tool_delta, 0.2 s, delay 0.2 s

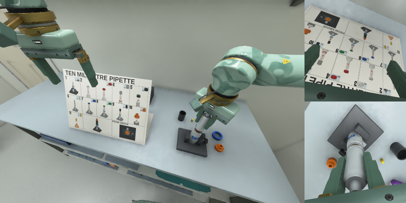R 186 317 210, 0 100 0, -63 0 78, 27. L -228 165 252, 0 100 0, -99 0 11, 110. Base. Camera 485, 0 70 71, 100 0 0

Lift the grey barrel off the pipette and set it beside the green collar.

R500501451500500500473 L500500500
